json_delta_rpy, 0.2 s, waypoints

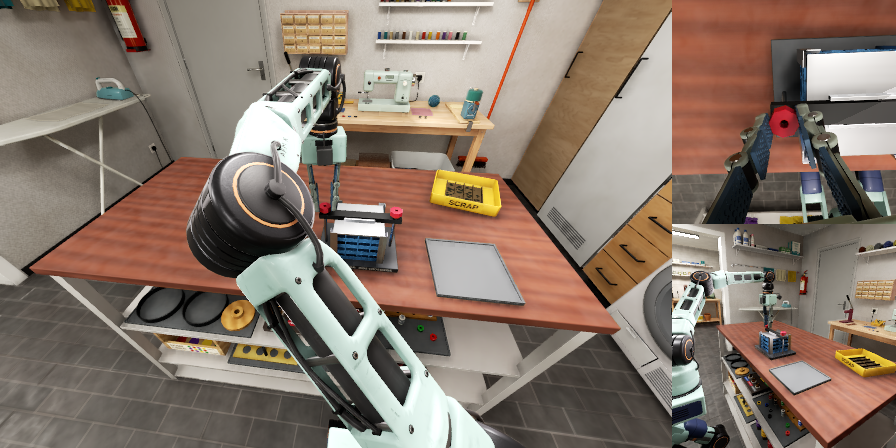R 521 227 155, 0 0 -100, 22 -97 0, 29. Base. Head 6 40. Camera 4 144 521, 76 8 -64, 11 -99 0

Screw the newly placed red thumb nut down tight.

{"arm": {"position": {"x": -0.1, "y": 0.2, "z": -1.0}, "grip": 0.28}, "base": {"forward": -0.1, "left": 0.0, "turn_left": 0.0}, "head": {"pan": -0.1, "tilt": 0.0}}
